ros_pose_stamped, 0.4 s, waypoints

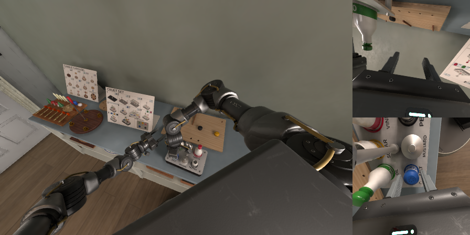R 399 -170 90, -1 -3 -100, -77 64 -1, 48. L 555 -137 144, 35 -92 -14, 93 36 0, 62. Base. Camera 119 -35 816, 58 -29 -76, -45 -89 0
right_pose: {position: {x: 0.3988, y: -0.1698, z: 0.0903}, orientation: {x: 0.426, y: -0.904, z: 0.012, w: 0.010}}
right_gripper: {position: 0.0479}
left_pose: {position: {x: 0.5553, y: -0.1372, z: 0.1438}, orientation: {x: 0.429, y: 0.622, z: -0.370, w: 0.540}}
left_gripper: {position: 0.0617}
base: {forward: 0.0000, left: 0.0000, turn_left: 0.000}

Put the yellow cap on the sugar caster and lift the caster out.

right_pose: {position: {x: 0.4065, y: -0.1759, z: 0.1850}, orientation: {x: 0.426, y: -0.904, z: 0.012, w: 0.010}}
left_pose: {position: {x: 0.5551, y: -0.1368, z: 0.1440}, orientation: {x: 0.429, y: 0.622, z: -0.370, w: 0.540}}
base: {forward: -0.0001, left: 0.0000, turn_left: 0.000}
